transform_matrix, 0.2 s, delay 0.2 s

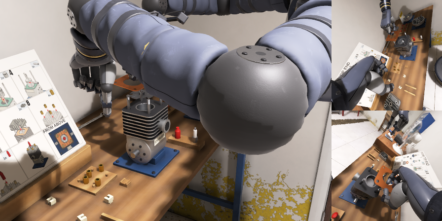R 498 -63 1031, 3 6 -100, 25 97 7, 6, tips 17 32 107, 18 61 108, 7 45 63, -10 42 56, -22 42 51. L 459 243 1095, 0 -1 -100, -52 86 0, 25, tips 15 -19 125, 15 -74 126, 6 -43 74, -10 -40 66, -22 -39 60. Base. Camera 176 841 1380, 24 -88 -42, -97 -25 -1
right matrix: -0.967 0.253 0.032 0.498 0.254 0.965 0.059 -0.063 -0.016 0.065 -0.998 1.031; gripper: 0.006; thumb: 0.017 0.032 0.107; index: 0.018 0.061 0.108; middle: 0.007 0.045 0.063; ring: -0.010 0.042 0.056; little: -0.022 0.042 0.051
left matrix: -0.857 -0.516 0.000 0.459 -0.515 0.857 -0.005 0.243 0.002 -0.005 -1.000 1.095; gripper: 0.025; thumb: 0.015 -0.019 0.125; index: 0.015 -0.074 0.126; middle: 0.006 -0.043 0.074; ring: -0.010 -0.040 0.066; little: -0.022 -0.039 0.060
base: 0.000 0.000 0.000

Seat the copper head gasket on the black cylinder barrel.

right matrix: -0.970 0.241 0.027 0.465 0.242 0.968 0.072 -0.057 -0.009 0.076 -0.997 1.020; gripper: 0.000; thumb: 0.018 0.038 0.103; index: 0.019 0.054 0.104; ring: -0.011 0.043 0.056; little: -0.021 0.041 0.052
left matrix: -0.857 -0.516 0.001 0.459 -0.516 0.857 -0.005 0.243 0.002 -0.004 -1.000 1.095; thumb: 0.015 -0.018 0.125; little: -0.021 -0.039 0.060
